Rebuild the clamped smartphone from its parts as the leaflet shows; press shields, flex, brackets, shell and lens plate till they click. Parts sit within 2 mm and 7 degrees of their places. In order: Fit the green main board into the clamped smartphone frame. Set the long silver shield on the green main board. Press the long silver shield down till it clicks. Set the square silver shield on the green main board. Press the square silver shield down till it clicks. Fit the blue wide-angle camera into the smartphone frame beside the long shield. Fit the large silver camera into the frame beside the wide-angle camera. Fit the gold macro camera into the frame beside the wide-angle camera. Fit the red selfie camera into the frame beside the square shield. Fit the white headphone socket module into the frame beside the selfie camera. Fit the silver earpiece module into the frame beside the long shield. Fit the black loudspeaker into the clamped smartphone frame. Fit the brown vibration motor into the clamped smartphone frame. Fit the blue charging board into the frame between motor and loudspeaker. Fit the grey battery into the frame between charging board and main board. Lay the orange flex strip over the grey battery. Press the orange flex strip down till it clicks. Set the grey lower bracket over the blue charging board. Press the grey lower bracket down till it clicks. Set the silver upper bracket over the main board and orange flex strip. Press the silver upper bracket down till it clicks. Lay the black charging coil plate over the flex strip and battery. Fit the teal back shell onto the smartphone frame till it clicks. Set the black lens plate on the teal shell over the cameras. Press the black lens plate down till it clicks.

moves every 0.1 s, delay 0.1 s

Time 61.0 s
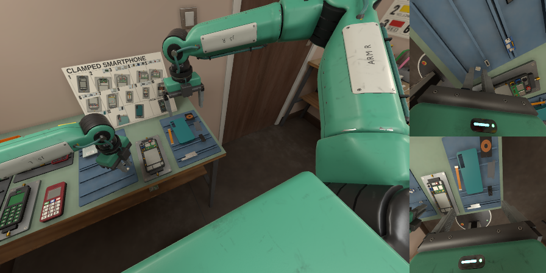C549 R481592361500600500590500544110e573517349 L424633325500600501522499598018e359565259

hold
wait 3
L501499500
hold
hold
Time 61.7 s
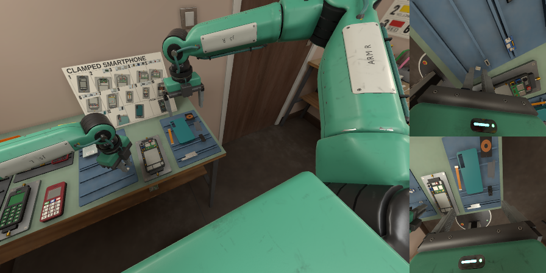C549 R481592361500600500590500544110e573517349 L424633325500600500522500598018e360565259

hold
L500503499
L500507499501501500500
L500507499
L500504499500501500500
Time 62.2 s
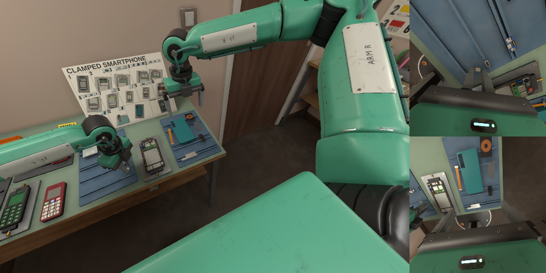C549 R481592361500600500590500544110e573517349 L424635325500600501523499597018e360566259

hold
L501500499
L501500499500500500490
hold
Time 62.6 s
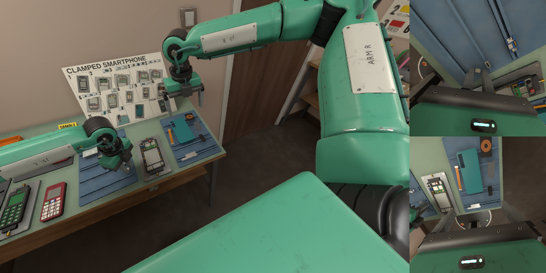C549 R481592361500600500590500544110e573517349 L424636325500600500523500597016e360567259

hold
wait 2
L500500499
L500501499
hold
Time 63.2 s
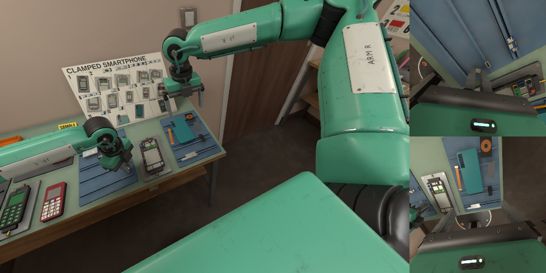C549 R481592361500600500590500544110e573517349 L424636325500600500523500597011e360567259

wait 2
L500488500
L501477502500499500500
L508478513498492499500
L515485527496484499500
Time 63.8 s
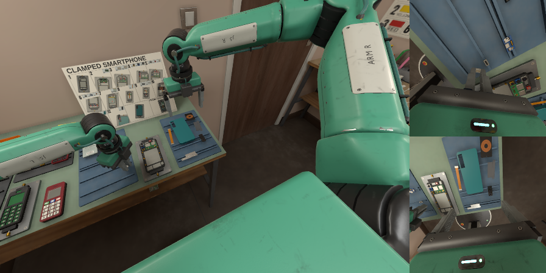C549 R481592361500600500590500544110e573517349 L425630326500600500521500598011e361564262

L520490539494479499500e530497538
L524493545494476499500e537498542
L525496547493474499500e542500542
L524499545493475500500e544506537
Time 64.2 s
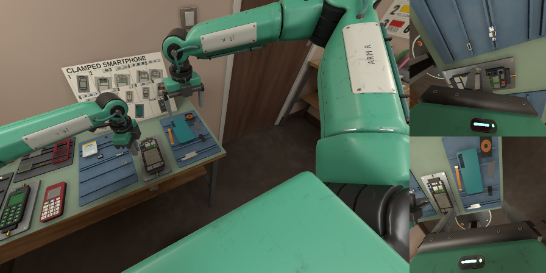C549 R481592361500600500590500544110e573517349 L433626341503600492492508599011e372563274

L521503540494477500500e544506534
L517508532495481501500e539507526
L509508518498489501500
L503508505
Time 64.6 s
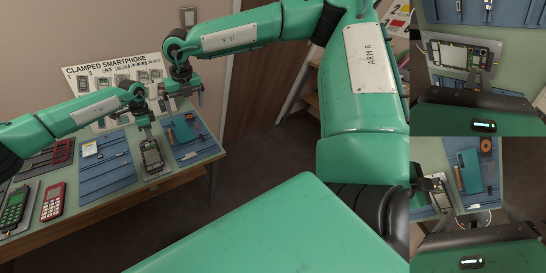C549 R481592361500600500590500544110e573517349 L442628360508598482458519589011e391566289

L499505499
hold
hold
hold
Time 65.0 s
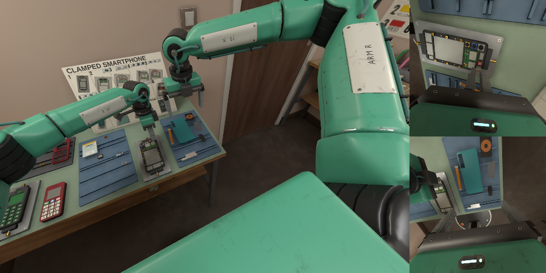C549 R481592361500600500590500544110e573517349 L443630361508598483457518588011e392566290

L500502498
L499503498
L499503499
L500503499
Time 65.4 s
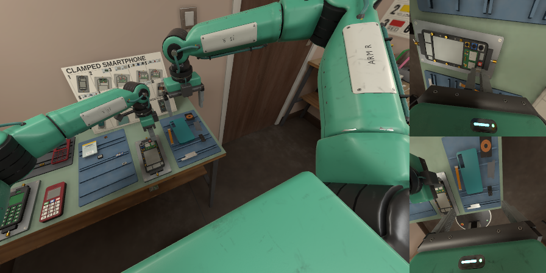C549 R481592361500600500590500544110e573517349 L443631361508598483457518588011e392567289

L500503499
L500502499
hold
hold
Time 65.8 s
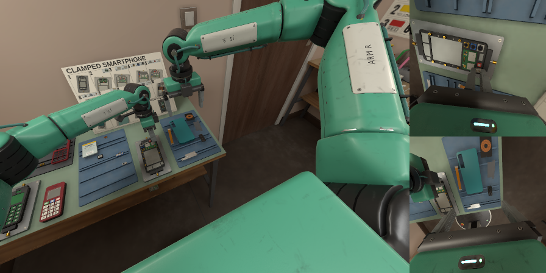C549 R481592361500600500590500544110e573517349 L443633361508598483457519588011e392568290

hold
L500500499500500499510
L500500499500500499503
L499496499501500500500
L499490498
